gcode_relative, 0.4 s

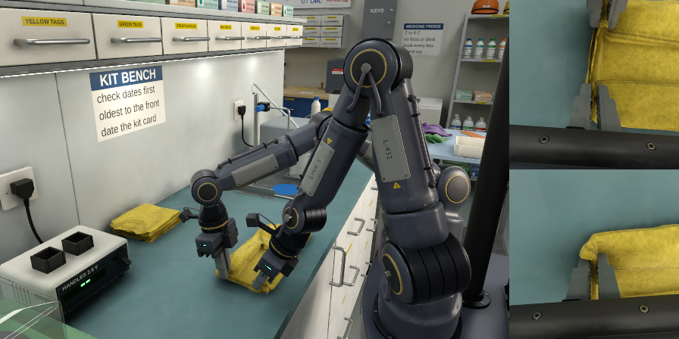R 488 157 20, -17 -5 -98, 3 -100 5, 7. L 397 158 23, 47 -3 -88, 3 -100 5, 6. Base. Camera 58 833 567, 44 -84 -33, -89 -46 1

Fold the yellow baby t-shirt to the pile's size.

T1 G91 G1 X0.1 Y-5.9 Z17.6 A2.6 B0.4 C0.0 S7.6
T2 G91 G1 X-0.2 Y-5.4 Z17.0 A2.4 B0.2 C0.0 S1.4
